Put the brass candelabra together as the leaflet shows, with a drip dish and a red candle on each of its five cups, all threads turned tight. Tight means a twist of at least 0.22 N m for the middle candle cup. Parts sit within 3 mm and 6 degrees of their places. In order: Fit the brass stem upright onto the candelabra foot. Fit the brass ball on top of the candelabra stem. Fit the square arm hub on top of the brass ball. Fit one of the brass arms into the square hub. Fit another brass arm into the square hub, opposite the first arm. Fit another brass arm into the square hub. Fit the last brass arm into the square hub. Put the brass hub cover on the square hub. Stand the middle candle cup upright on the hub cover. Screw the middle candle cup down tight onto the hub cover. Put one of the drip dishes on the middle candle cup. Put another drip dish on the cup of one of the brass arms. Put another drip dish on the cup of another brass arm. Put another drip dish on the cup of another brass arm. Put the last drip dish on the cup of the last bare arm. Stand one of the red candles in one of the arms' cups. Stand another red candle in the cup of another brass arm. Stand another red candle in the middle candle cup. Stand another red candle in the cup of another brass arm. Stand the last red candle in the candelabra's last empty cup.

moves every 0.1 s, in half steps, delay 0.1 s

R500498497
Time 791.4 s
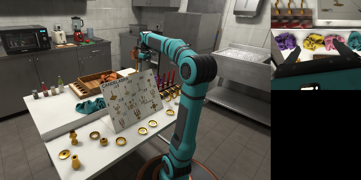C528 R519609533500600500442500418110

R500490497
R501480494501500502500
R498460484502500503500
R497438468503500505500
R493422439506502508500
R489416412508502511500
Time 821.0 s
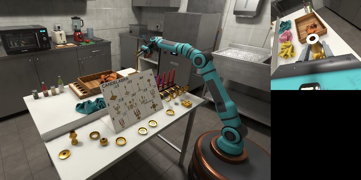C528 R504612638422551464458501591042

R499504502
R501500498
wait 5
R500494496
hold
hold
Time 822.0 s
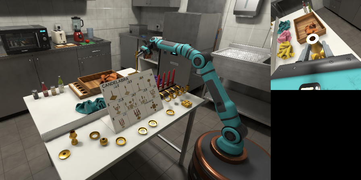C528 R503614639422551464458500591042

hold
hold
R501500498
R499502497
R499506497
R499506497
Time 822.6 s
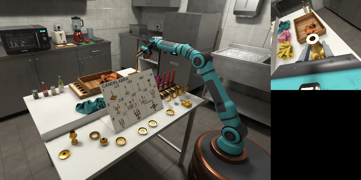C528 R503614639422551464458500591042

R501508498
R501508498
R501508498
R502508496
R502508496
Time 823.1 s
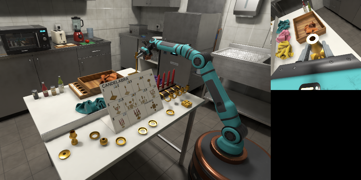C528 R503617639422551464458500591042

R502508496
R501510498
R501510498
R501508498
R502508496
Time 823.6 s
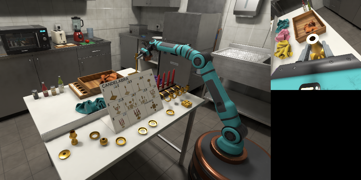C528 R503619639422551464458500591042

R502508496
R500508496
hold
hold
R501498498
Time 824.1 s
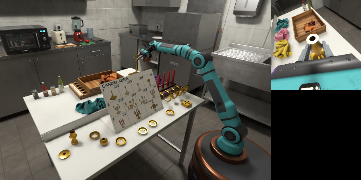C528 R503622639422551464458500591042

hold
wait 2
R502508496
R502524496
R502546496
R501562498
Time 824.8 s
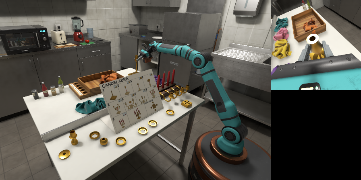C528 R503624639422551464458500591042

R501574498
R501578498
R502580496
R502578496
R502574496
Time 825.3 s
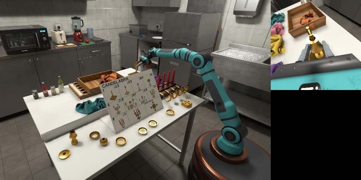C528 R503641639422551464458500591042

R501570498
R501554498
R501538498
R502518496
hold
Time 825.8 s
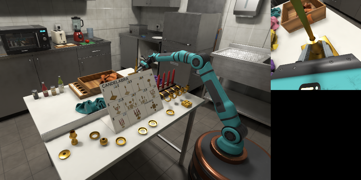C528 R503654639422551464458500591042

hold
hold
R499500497500500500510
hold
hold
R501496498
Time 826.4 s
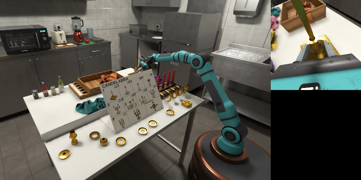C528 R503655639422551464458500591052

R506492501
R515486505
R521474507
R522462505
R517438501501498498500
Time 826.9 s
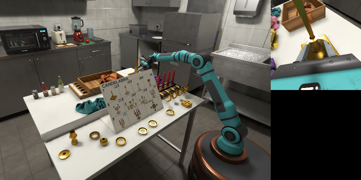C528 R505652641422551464458500591052

R512408499502494496500
R508378493502492495500
R506358487504490495500
R505346480505490494500
R504342475504490493500
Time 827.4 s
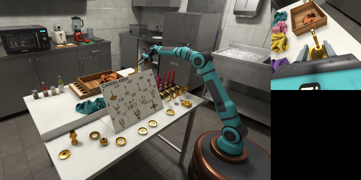C528 R507631640425553461454500589052

R504342466505488491500
R504346459505486491500
R503350446505486491500
R504354435505484491500
R503362419506484490500
